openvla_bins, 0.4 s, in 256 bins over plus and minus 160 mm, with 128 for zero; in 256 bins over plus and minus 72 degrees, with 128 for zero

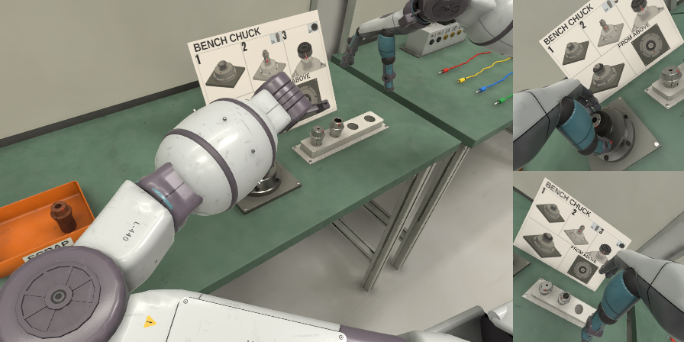R 278 -249 932, -3 72 70, -56 -59 58, 119, tips 21 -13 152, 30 129 154, 6 130 155. L -2 -36 881, -2 72 69, 50 61 -62, 66, tips 22 -14 153, 30 -101 155, 5 -101 154. Camera 669, 3 -72 -69

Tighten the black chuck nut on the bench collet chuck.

128 128 128 128 128 128 255 128 128 128 128 128 128 128 128 128 128 129 129 131 75 76 142 128 128 128 128 128 128 128 128 128
